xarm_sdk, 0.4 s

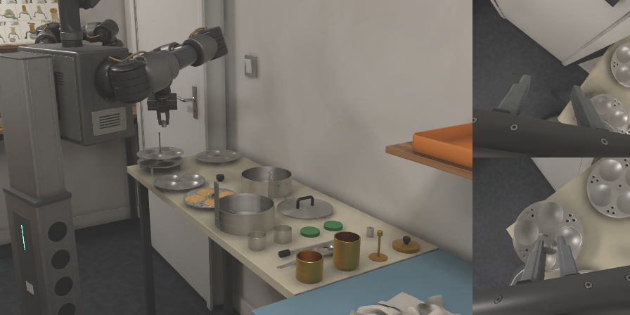R 482 119 1001, 30 35 -89, 76 -65 0, 18. L 539 395 1077, 42 6 -91, 14 -99 0, 60. Base. Camera -838 -1536 1455, 69 67 -28, 69 -72 -1
right.set_servo_cartesian([482.3, 119.0, 1000.8, 179.7, -27.6, 49.6])
right.set_gripper_position(138)
left.set_servo_cartesian([539.4, 394.6, 1077.3, 179.9, -25.0, 8.1])
left.set_gripper_position(463)
base.move(0.0, 0.0, 0.0)

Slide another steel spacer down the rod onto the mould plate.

right.set_servo_cartesian([482.5, 151.3, 982.3, 179.6, -28.1, 52.7])
right.set_gripper_position(1)
left.set_servo_cartesian([539.4, 394.4, 1077.4, 179.9, -25.1, 8.0])
base.move(0.1, 0.0, 0.0)
